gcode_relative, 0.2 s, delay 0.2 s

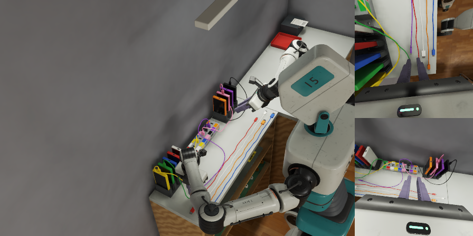R 440 -98 245, 65 0 -76, 0 -100 1, 20. L 459 286 58, -1 0 -100, -100 -3 1, 20. Base. Camera -141 1035 1544, 44 -53 -72, -83 -55 -11

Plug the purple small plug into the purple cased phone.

T2 G91 G1 X2.6 Y-5.1 Z-7.3 A0.0 B0.0 C-2.6 S19.8
